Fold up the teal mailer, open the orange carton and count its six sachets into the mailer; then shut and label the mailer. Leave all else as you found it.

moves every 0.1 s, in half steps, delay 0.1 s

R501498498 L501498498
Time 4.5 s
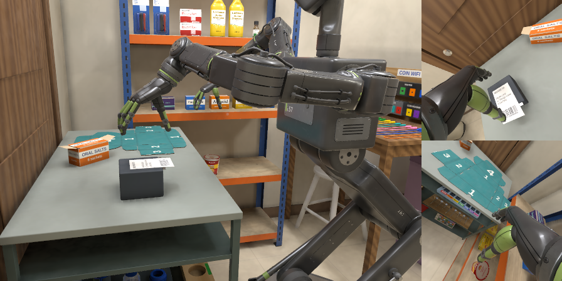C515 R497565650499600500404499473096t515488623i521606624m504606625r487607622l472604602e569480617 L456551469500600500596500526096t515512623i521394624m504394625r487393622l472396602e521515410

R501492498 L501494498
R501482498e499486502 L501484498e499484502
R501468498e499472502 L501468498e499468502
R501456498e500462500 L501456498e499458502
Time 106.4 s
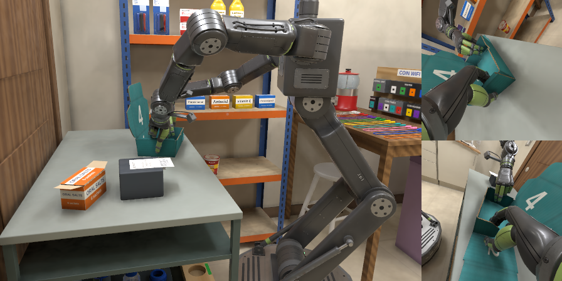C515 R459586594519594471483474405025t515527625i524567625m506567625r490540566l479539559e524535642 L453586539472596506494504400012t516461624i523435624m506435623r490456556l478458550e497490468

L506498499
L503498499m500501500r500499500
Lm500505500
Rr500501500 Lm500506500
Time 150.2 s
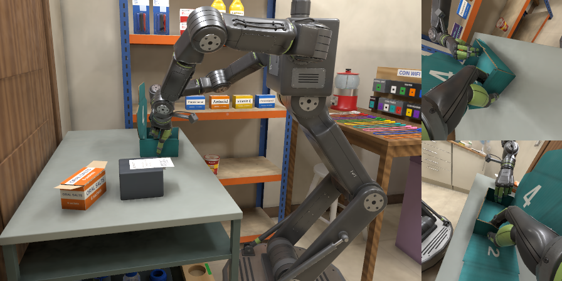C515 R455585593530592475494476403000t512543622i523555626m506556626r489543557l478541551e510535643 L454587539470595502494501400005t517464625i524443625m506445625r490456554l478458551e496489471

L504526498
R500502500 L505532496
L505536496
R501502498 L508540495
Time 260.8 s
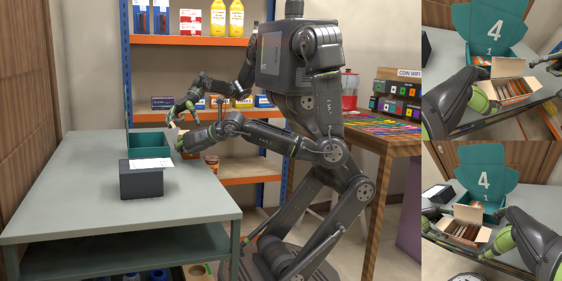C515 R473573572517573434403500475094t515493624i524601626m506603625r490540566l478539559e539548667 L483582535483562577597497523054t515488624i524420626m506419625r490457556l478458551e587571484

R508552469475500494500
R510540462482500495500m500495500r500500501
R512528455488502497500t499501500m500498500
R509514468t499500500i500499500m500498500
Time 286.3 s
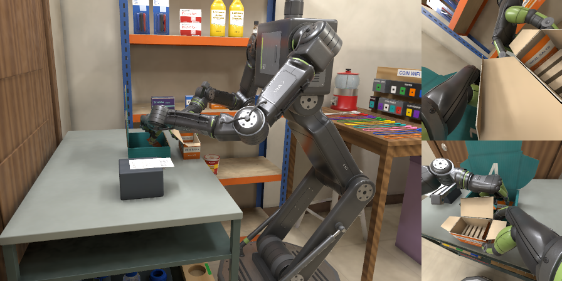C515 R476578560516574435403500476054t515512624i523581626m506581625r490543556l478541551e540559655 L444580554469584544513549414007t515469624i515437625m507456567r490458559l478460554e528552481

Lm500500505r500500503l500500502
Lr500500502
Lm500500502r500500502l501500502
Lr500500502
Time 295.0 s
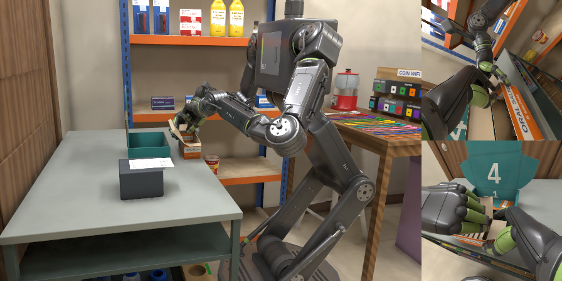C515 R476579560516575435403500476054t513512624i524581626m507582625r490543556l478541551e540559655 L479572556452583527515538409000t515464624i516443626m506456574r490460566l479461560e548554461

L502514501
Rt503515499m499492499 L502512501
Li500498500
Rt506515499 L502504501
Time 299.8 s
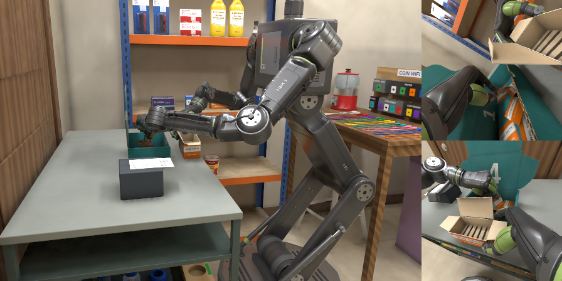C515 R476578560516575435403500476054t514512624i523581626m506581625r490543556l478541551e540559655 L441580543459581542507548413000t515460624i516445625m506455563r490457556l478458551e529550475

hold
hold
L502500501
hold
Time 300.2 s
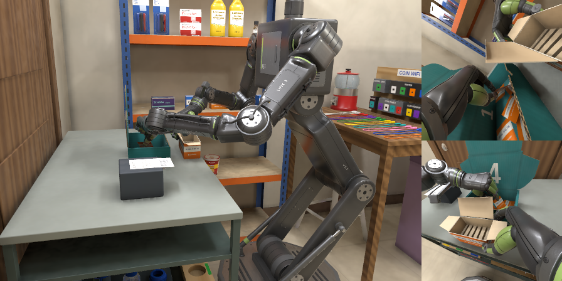C515 R476578560516575435403500476054t514512624i523581626m506581625r490543556l478541551e540559655 L441580543459581542507548413000t515461624i516446625m506455563r490457556l478458551e529550475

Lt502487495i502510496
Lt501495499i501504499
Lt500501500i500499500
Lt499503500i499497500
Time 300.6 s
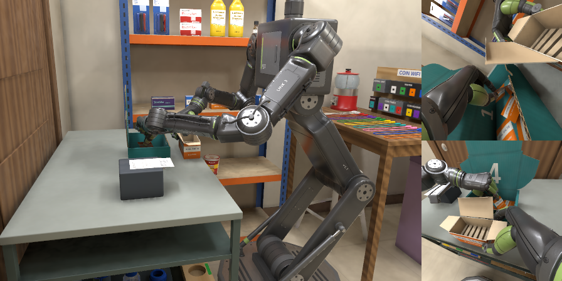C515 R476578560516575435403500476054t514512624i523581626m506581625r490543556l478541551e540559655 L441580543459581541507548413000t516462625i517445625m506455563r490457556l478458551e529550476

Lt500504500i499495500
Lt500506499i499493500m500499503r500501502l500501501
Lm500501506r500502506l501502505
Lt500503500i500497501m500503506r500501504l500501504
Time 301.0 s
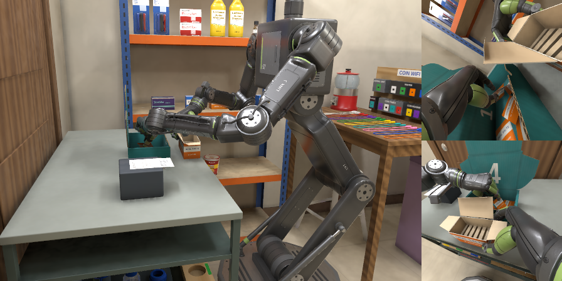C515 R476578560516575435403500476054t514512624i523581626m506581625r490543556l478541551e540559655 L441581543459581541507548413006t515468624i516439625m506455566r490458558l478460552e529550476

Lm500502506r500503504l500501503
Lm500499504r500502504l500500502
Lm500499504
Ll501500502
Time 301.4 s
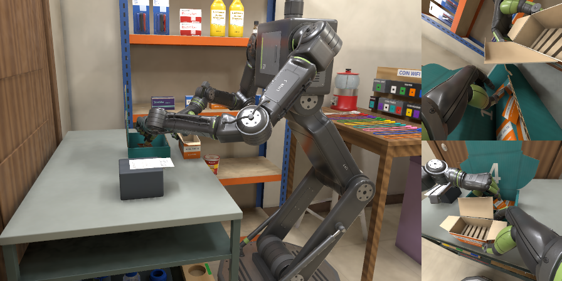C515 R476578560516575435403500476054t514512624i523581626m506581625r490543556l478541551e540559655 L441580543459581541507548412008t515469625i516437626m506456572r490461564l478460556e529550476

Lr500500502
L503494499t499501500i499499500m500500501r500499502l500500502
R502502501496500500500 L506462494500498500500m500500501l500500502
R501508503491500499500 L514424490499496502500t500501500
R501510506489500498500 L530412493495486492500
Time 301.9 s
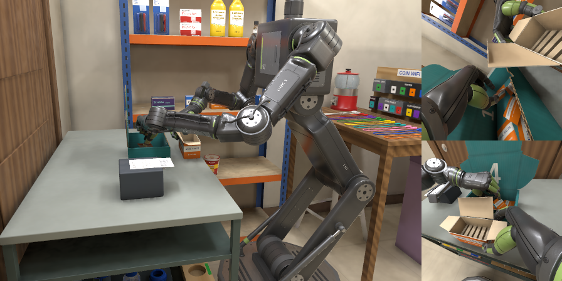C515 R476579561517573434403500476054t514512624i523581626m506581625r490543556l478541551e541558656 L442575542459581541508548412009t515470625i515437626m506456574r490460566l478460559e530548471

R501510506489500498500 L549422501494476480500
R501510506489500498500 L563436509494470472500e514482459
R500510507490502496500 L571446512495466466500e516502486
R501508506490502496500 L571452512495462463500e509508501
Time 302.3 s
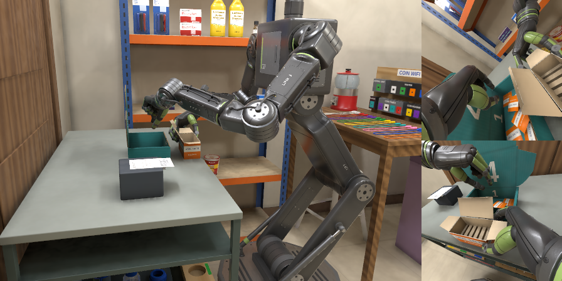C515 R476582562518567428403500476054t514512624i523581626m506581625r490543556l478541551e543556659 L453560543465589529531540414009t515470625i515437626m506456574r490460566l478460559e533545463

R500510504489500498500 L573452511493456462500
R500508504491500499500 L571464512493452467500
L559484512493448474500
L549502512493442481500
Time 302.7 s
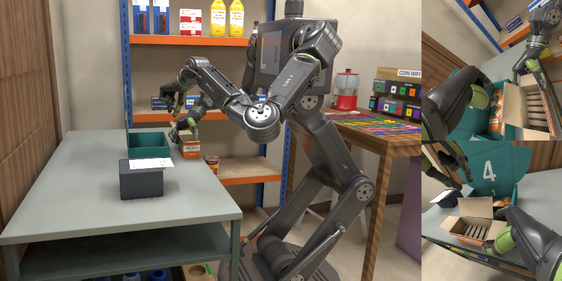C515 R475583563518562423403500477054t514512624i523581626m506581625r490543556l478541551e543555660 L469552545481597516567524429009t515470625i515437626m506456574r490460566l478460559e532546466

L539514513492440490500
L535520513491440492500
L535522513491440492500e480516561
L535524513488438492500e471504560
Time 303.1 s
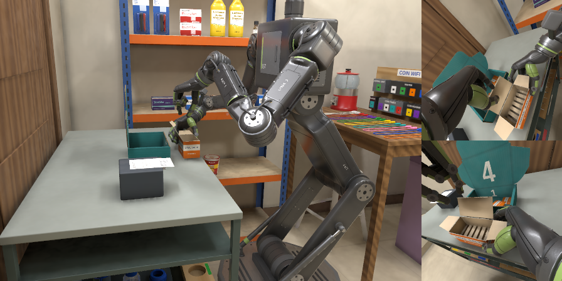C515 R476583563518562423403500477054t514512624i523581626m506581625r490543556l478541551e543555660 L478556547486599503593514466009t515470625i515437626m506456574r490460566l478460559e530552478

L533524512488438492500e475506572
L529516521493454496500e455474547
L520514520495474497500e416406491
L509516496493480496500e411376469
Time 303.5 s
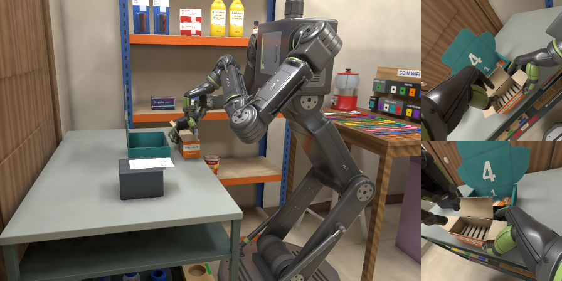C515 R476583563518561423403500477054t514512624i523581626m506581625r490543556l478541551e543555660 L485560551490599492599510502009t515470625i515437626m506456574r490460566l478460559e519543485

L505518484496480495500e445412486
L509514494499482494500e470452507
L511510505498484496500e470454514
L510518504497486498500e472452518
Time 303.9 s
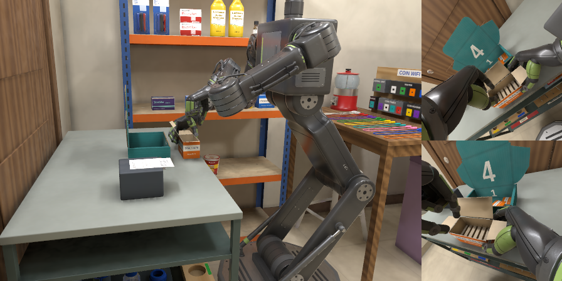C515 R476583563518562423403500477054t514512624i523581626m506581625r490543556l478541551e543555660 L486564550494599488598508517009t515470625i515437626m506456574r490460566l478460559e509528485

L507544500498490499500e488480511
L506566499498492499500e504514505
L504568498e511528505
L503554499e511522502
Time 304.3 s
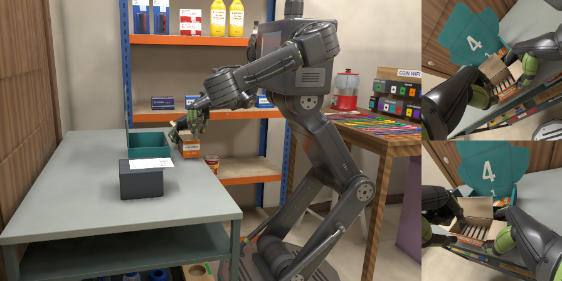C515 R475583563518562423403500477054t515512624i523581626m506581625r490543556l478541551e543555660 L487573550496599486597507524009t515470625i515437626m506456574r490460566l478460559e508527486

L503528499
hold
L501498498
hold
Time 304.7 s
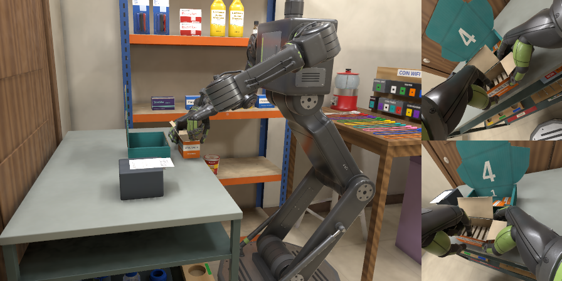C515 R475583563518562423403500477054t515512624i523581626m506581625r490543556l478541551e543555660 L488581550496599486597507524009t515470625i515437626m506456574r490460566l478460559e509530487

Lt500494500i501506500
hold
Lt500494500i501506500
Lt500494500i501506500
Lt500495500
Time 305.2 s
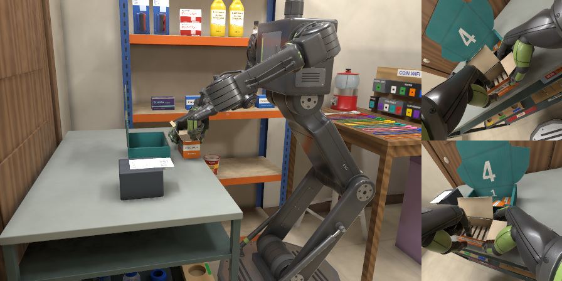C515 R475583563518562423403500477054t515512624i523581626m506581625r490543556l478541551e543555660 L488581550496599486597507524000t515464625i516442626m506456574r490460566l478460559e509530487

Lt500494499i500501499
Lt500497499i500505498
Lt500495498i501510497m500500499r500500498l501500499
Lt501491496i502514495m500500497r500500497l501500497
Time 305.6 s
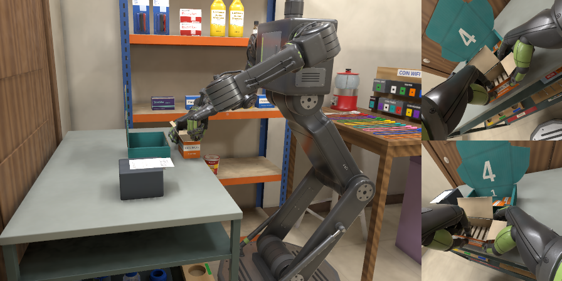C515 R476583563518562423403500477054t514512624i523581626m506581625r490543556l478541551e543555661 L487581550496599486597507524000t515458624i516444626m506456574r490460566l479460559e509530486

Lt501490496i503515495
Rt502516498i500493499 Lt501489496m500500497r500500497
R501498498500500500500 Lm500500497r500500497l500500498
Lm500500497l500500498
Lm500500497r500500497l500499498
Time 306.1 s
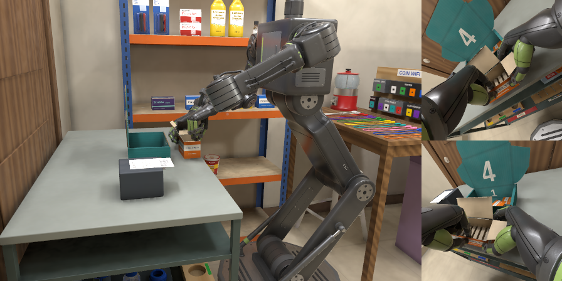C515 R476583563519561423403500476054t514512624i524581625m506581625r490543556l478541551e543555661 L487581550496599486597507524000t516458624i518446626m506456569r490460561l479460555e509530486

hold
Lm500500497r500499497l500499498
hold
Lt501490496m500500497r500499498l500499498
hold
Rt502514499i500495500m500494499
Rt501506500i500498500m500498500 Lm500499499r499499499l500500499
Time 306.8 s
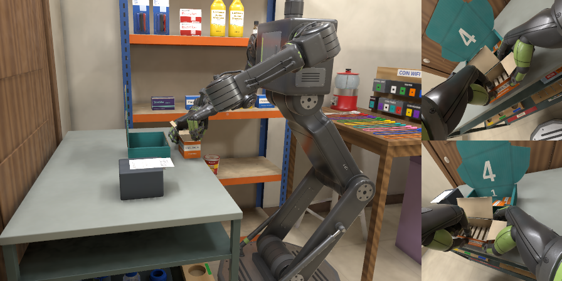C515 R476583563519562423403500476055t514512624i524581625m506581625r490543556l478541551e543555661 L487581550496599486597507524000t516458624i518446626m506456564r490459557l478458552e509530486

Rt500499500i500501500m500501500
Rt500497500i500503500m500503500
Rt500496500i500505500m500505500 Lr500498499
Rt501491500i500510500m500510500r500498504l500500502
Ri500508500m500508500r500499504l500499503
R503498499t501496500r500498507l501498506
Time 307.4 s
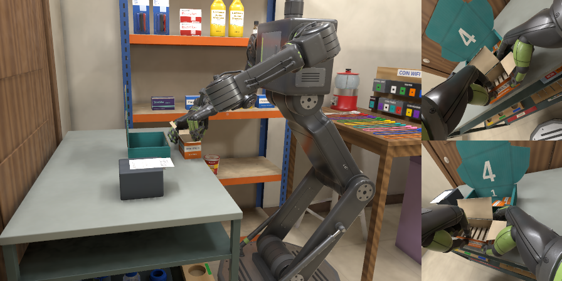C515 R475583563519561423403500476066t514506624i524587626m507587625r490542557l478541551e543555661 L488581550496599486597507524000t516458624i518447626m506455563r490457556l478458551e509530487

hold
Rr500500503l500500503
Rr500500502l500500502
Rr500500502l500500502
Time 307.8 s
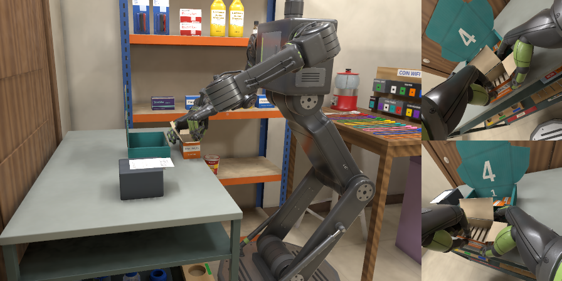C515 R475583563519561423403500476075t515502624i524592626m507592625r490541564l479540558e543555661 L488581550496599486597507524000t516459624i518447626m506455563r490457556l478458551e509530487

hold
Rr500500502
R498490515504500500500
R493482533511498502500
R491474540518498505500 L501478491
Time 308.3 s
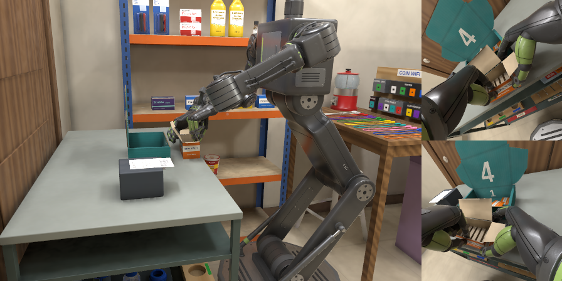C515 R475582565519563425403500476075t515502624i524592626m507592625r490541566l479540559e543554662 L488581550496599486597507524000t516459624i518447626m506455563r490457556l478458551e509530487

R492468535523500505500 L501454479t502489496
R493462529525500506500 L499438454500504500500
R494458527528498508500 L498434430500506500500e501444425
R494452532531498508500 L496438410502506501500e509422404
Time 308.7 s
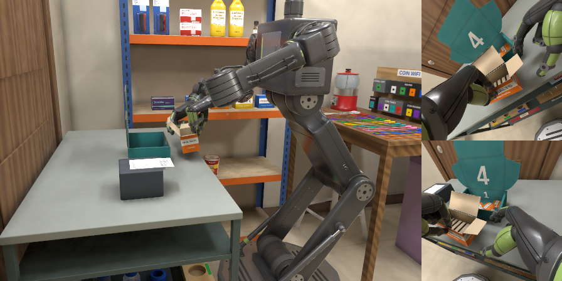C515 R472574575515578439403500476075t515502624i524592626m507592625r490541566l479540559e538547668 L487569541496599486597507521000t516458624i518447626m506455563r490457556l478458551e509522476

R493446536529500507500 L495446397500508500500e531428389
R495462526518500505500 L496460388499508497500e557444382
R499484509508500503500 L494472382500508500500e580454378
L493478381500510500500e600466388
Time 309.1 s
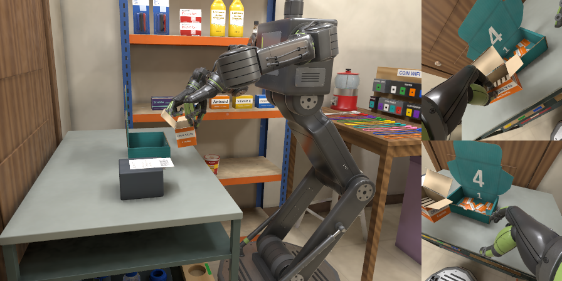C515 R471567581512587451403500476075t515502624i524592626m507592625r490541566l479540559e533542671 L485560517495599487599507516000t516458624i518447626m506455563r490457556l478458551e521509451

L492480379500510500500e616470396
L492480379500508500500
R500498496 L494482382500508500500
R482492469502500501500 L481482388499508502500
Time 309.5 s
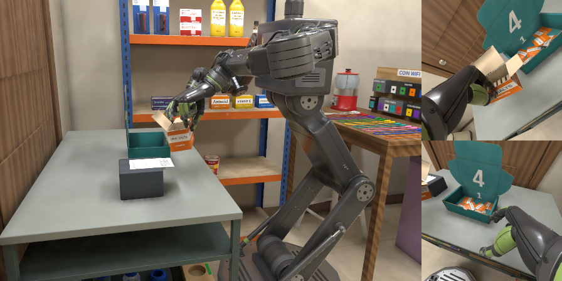C515 R471567580512587451403500476075t515502624i524592626m507592625r490541566l479540559e533543671 L484556490494599488599507508000t516458624i518447626m506455563r490457556l478458551e548502431

R460488436506502502500 L463488398499508502500
R446488421508502503500 L437492412500510500500
R446494421506502502500 L414496426500510500500
R456508431506502502500 L402498437500510500500t504489496e469488508
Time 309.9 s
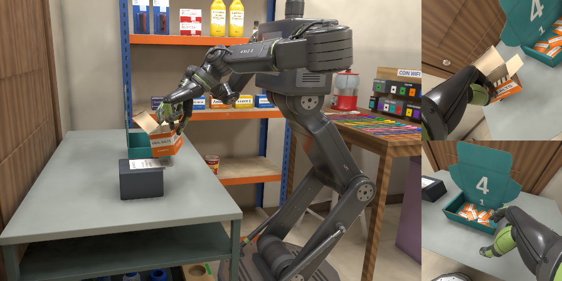C515 R462565567511589455403500477075t515502624i524592626m507592625r490541566l479540559e521550657 L474554472494599488600507502000t516458624i518447626m506455563r490457556l478458551e558500427

R466520445 L398498444499510502500
R480516468502500501500 L397498446499508502500
L399502447499508502500
L402512449499510502500
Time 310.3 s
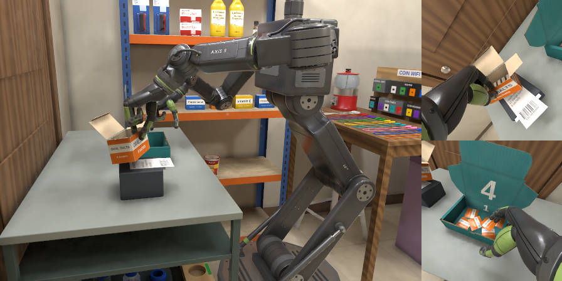C515 R455569556510590457403500477075t515502624i524592626m507592625r490541566l479540559e512555643 L448554457493599489600507494000t517459624i518447626m506455563r490457556l478458551e545499432

L407526452497510501500
L425548461
R502498501 L445568474500504500500
L469580485500504500500e461538535
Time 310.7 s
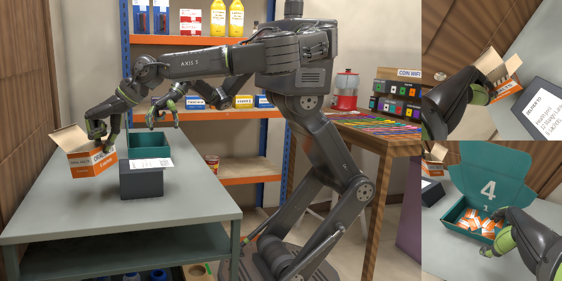C515 R455569557510590457403500477075t515502624i524592626m507592625r490541566l479540559e513555643 L430564447492599489599507489000t517459624i518447626m506455563r490457556l478458551e532504440

L489580498e477536525
L501568503e485534519
L504552505
L502528504
